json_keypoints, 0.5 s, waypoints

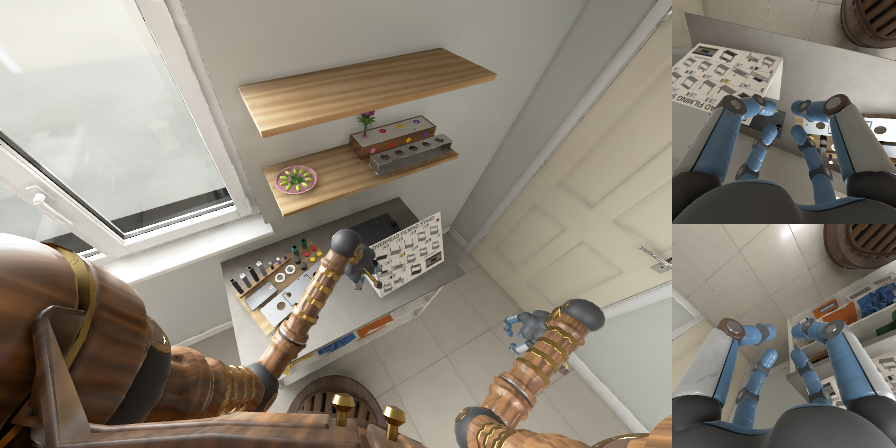R 445 -577 239, 0 0 -100, 64 77 0, 38, tips 0 -29 179, 29 0 179, 0 28 179, -28 0 179. L 540 6 348, 24 -20 -95, -97 -8 -23, 37, tips 0 28 178, 29 0 178, 0 -29 178, -29 0 178. Base. Camera 108 12 1177, 60 13 -79, 21 -98 0
{"right": {"points": [444.3, -577.0, 358.6, 426.1, -599.1, 238.5, 463.0, -554.9, 238.6], "thumb": [0.0, -28.8, 178.9], "index": [28.5, 0.0, 178.8], "middle": [0.0, 28.4, 178.8], "ring": [-28.5, 0.0, 178.8]}, "left": {"points": [511.4, 29.7, 462.5, 512.2, 3.5, 342.0, 567.8, 8.2, 354.9], "thumb": [0.0, 28.2, 178.4], "index": [28.7, 0.0, 178.4], "middle": [0.0, -28.7, 178.4], "ring": [-28.7, 0.0, 178.4]}, "base": [0.0, 0.0, 0.000]}

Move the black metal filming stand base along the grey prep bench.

{"right": {"points": [444.3, -576.8, 358.7, 426.0, -599.0, 238.7, 463.1, -554.6, 238.7], "thumb": [0.0, -29.2, 179.1], "index": [28.9, 0.0, 179.3], "middle": [0.0, 28.6, 179.3], "ring": [-28.6, 0.0, 179.3]}, "left": {"points": [507.9, 24.0, 450.2, 505.7, 7.3, 328.0, 559.5, -6.2, 342.2], "thumb": [0.0, 28.4, 178.5], "index": [29.0, 0.0, 178.6], "middle": [0.0, -29.0, 178.6], "ring": [-29.0, 0.0, 178.6]}}
